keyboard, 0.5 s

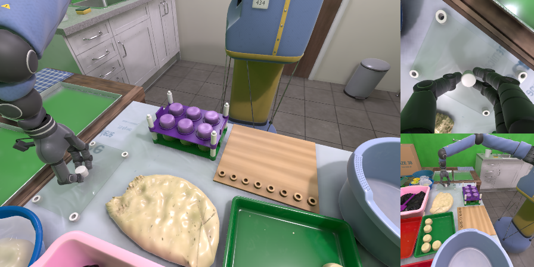R -381 483 311, 0 100 -1, -16 1 99, 21, tips 0 -22 177, 15 21 178, -15 21 178. Camera 520, -2 72 69, 100 2 0

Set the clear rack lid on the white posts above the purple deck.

> d5 r72 w3 e8 x16 thumb 0 4 -2 index 0 -4 -2 middle 0 -4 -2
